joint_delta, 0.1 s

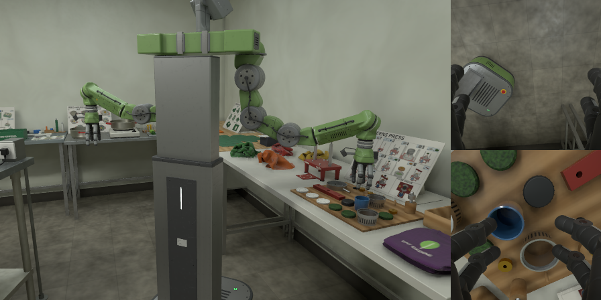R joints 86 7 48 55 124 143 24, 111 -673 114, 1 0 -100, 97 23 1, 61, tips 18 -38 146, 18 39 147, -18 38 146, -18 -38 146. L joints 100 -12 85 42 113 157 -131, 4 617 202, 0 0 -100, 81 59 0, 126, tips 18 74 147, 18 -74 147, -18 -74 147, -18 74 147. Torso joints 744. Base. Camera -1288 -648 530, 90 37 -22, 38 -92 1

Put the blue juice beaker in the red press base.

R529525443505536444541501i500500500m500500500r500500500 L500500500501500500501500 B500500500
